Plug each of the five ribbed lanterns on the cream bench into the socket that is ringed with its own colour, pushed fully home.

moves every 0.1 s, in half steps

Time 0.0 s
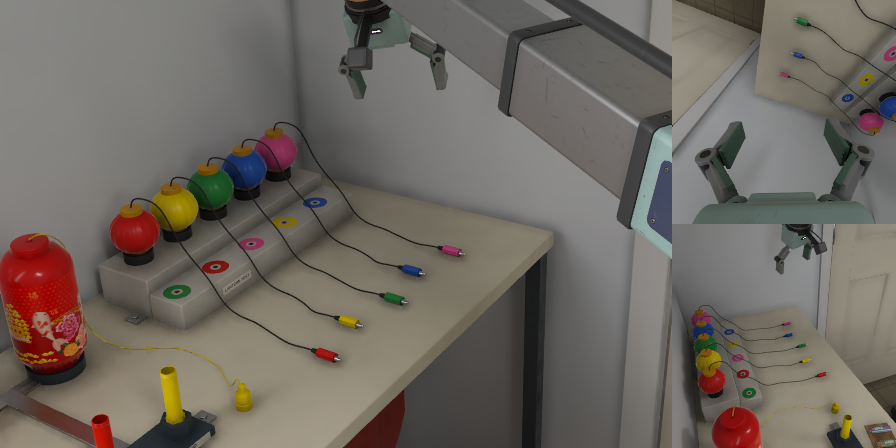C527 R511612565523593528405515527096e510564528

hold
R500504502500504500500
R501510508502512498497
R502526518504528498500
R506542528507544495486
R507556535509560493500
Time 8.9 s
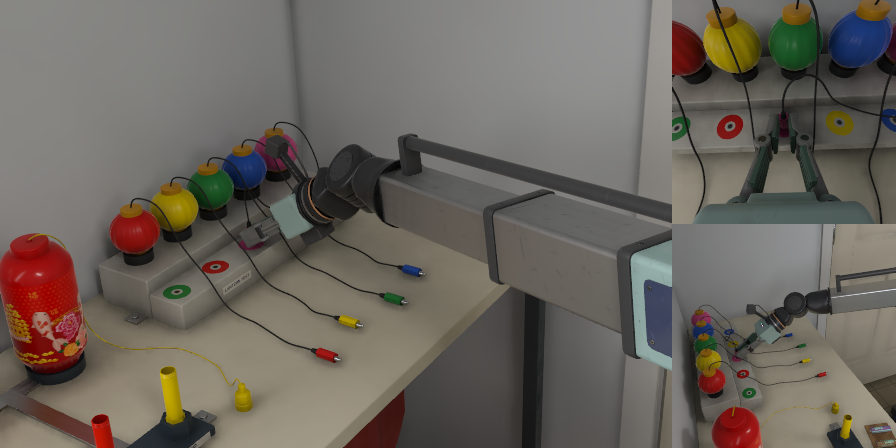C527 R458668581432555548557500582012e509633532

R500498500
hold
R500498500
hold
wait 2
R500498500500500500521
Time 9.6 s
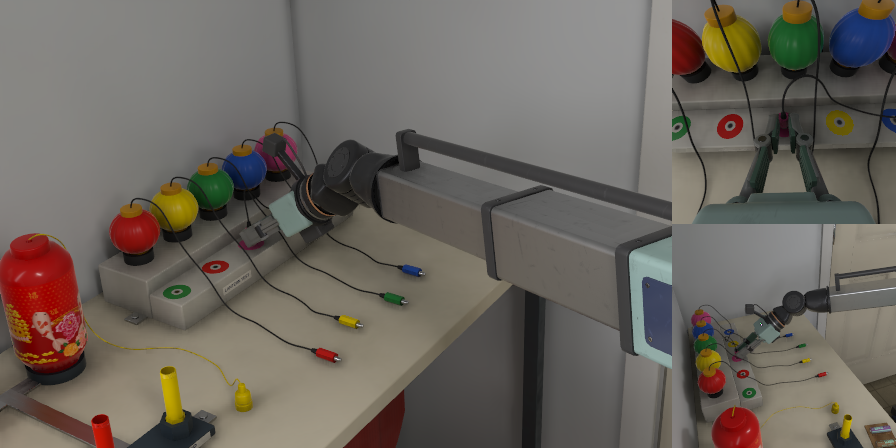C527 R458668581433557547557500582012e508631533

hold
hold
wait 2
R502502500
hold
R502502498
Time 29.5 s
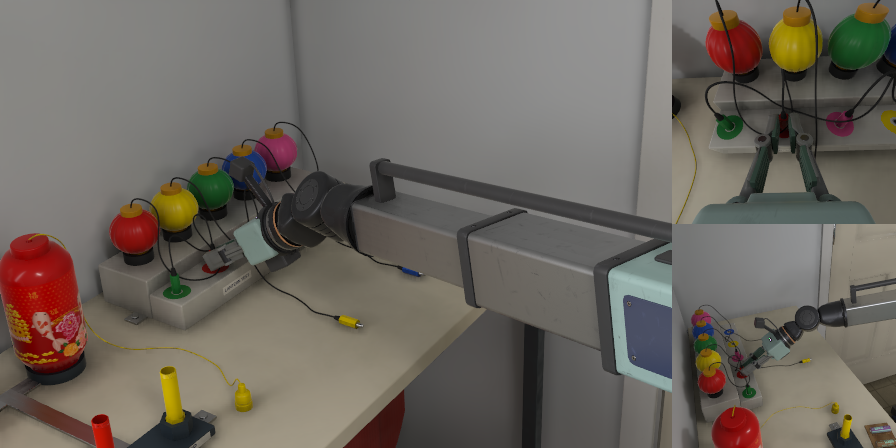C527 R447668565430552549557500582012e500634517

hold
R500500500
hold
hold
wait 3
R502502498
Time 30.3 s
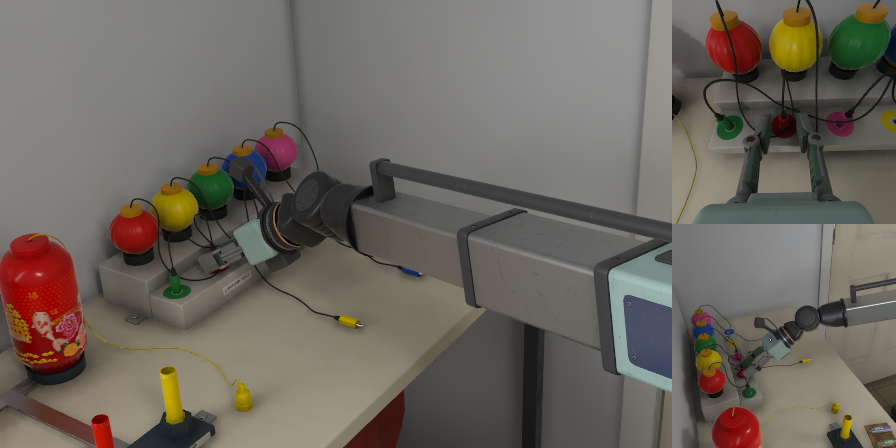C527 R447668565430552549557500582033e500634517

hold
R507494495500500498500
R515480490498500496500
R526462483490500487500
R539446473480500470500
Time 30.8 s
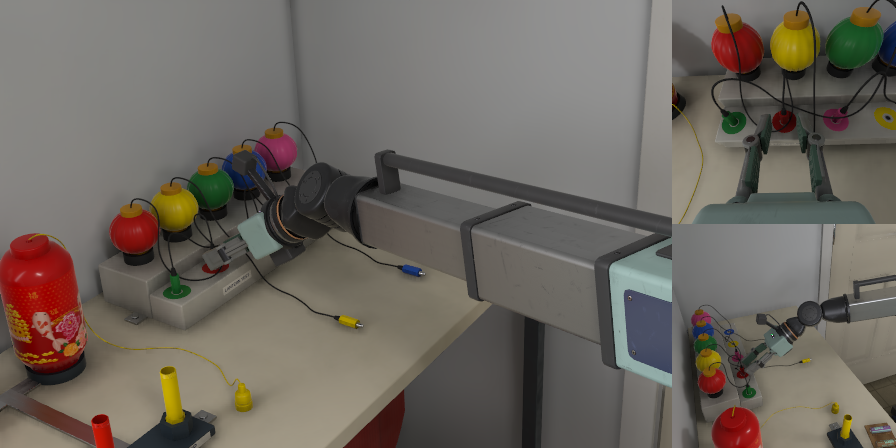C527 R450665563432556547557500582033e502631516

R550440467468500454500
R560446464460500443500
R568460465458502437500
R572476464455502433500
R572494464455500433500
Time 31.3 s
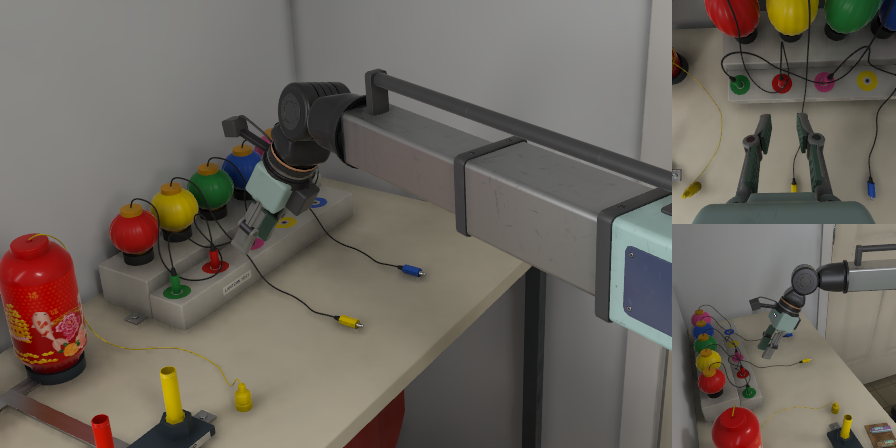C527 R462656556461588527557500582033e499607519

R572510466453500433500
R568524467453500433500
R565536469453500433500
R561546470453500433500
R559554472453500433500
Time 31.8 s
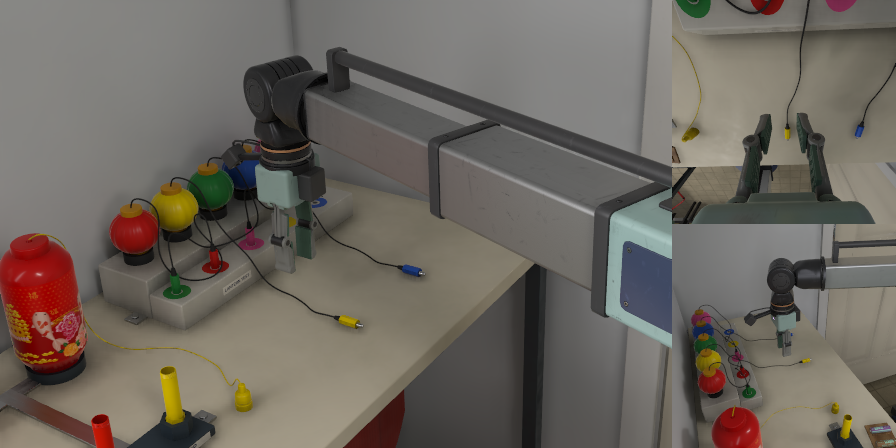C527 R475662549504600497557500582033e488604529

R553554473455500435500
R545552474458500441500
R535546477465500450500
R526534483475500463500
R517522488483498476500
